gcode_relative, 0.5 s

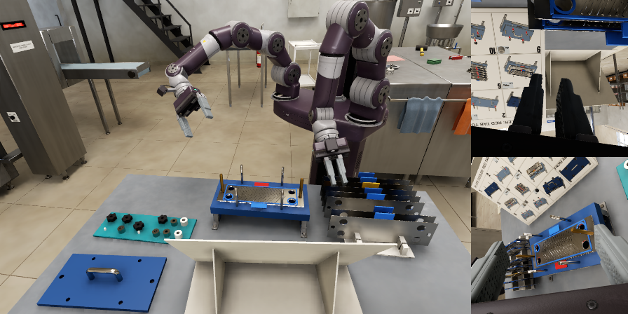R 595 -102 297, 21 81 -54, 46 -57 -68, 93. L 403 304 187, 49 67 -56, -70 69 21, 18. Base. Camera 1003 587 651, -54 -66 -52, -76 65 -4

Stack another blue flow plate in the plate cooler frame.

T1 G91 G1 X0.0 Y0.0 Z0.0 A0.0 B0.0 C0.0 S94.0
T2 G91 G1 X-83.4 Y-4.2 Z-12.8 A-12.1 B-1.9 C36.1 S17.6
